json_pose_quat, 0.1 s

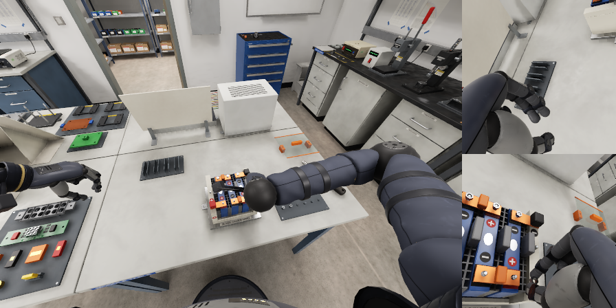R 407 -88 151, -1 -1 -100, 97 -23 0, 0, tips 15 35 124, 16 55 126, 7 45 63, -10 42 56, -22 42 51. L 392 400 243, -1 0 -100, -82 57 0, 19, tips 15 -30 124, 24 -64 125, 7 -64 125, -10 -40 66, -22 -39 60. Base. Camera 129 -4 675, 67 -4 -74, -5 -100 0
{"right": {"position": [0.407, -0.088, 0.151], "rotation": [0.000, 0.783, 0.622, -0.004], "gripper": 0.000, "thumb": [0.015, 0.035, 0.124], "index": [0.016, 0.055, 0.126], "middle": [0.007, 0.045, 0.063], "ring": [-0.010, 0.042, 0.056], "little": [-0.022, 0.042, 0.051]}, "left": {"position": [0.392, 0.400, 0.243], "rotation": [0.003, 0.461, -0.887, -0.001], "gripper": 0.019, "thumb": [0.015, -0.030, 0.124], "index": [0.024, -0.064, 0.125], "middle": [0.007, -0.064, 0.125], "ring": [-0.010, -0.040, 0.066], "little": [-0.022, -0.039, 0.060]}, "base": [0.000, 0.000, 0.000]}

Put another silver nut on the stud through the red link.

{"right": {"position": [0.405, -0.066, 0.154], "rotation": [0.001, 0.778, 0.629, -0.004], "thumb": [0.017, 0.047, 0.120], "index": [0.018, 0.043, 0.121], "ring": [-0.010, 0.043, 0.055], "little": [-0.021, 0.041, 0.052]}, "left": {"middle": [0.007, -0.063, 0.125], "little": [-0.021, -0.039, 0.060]}}
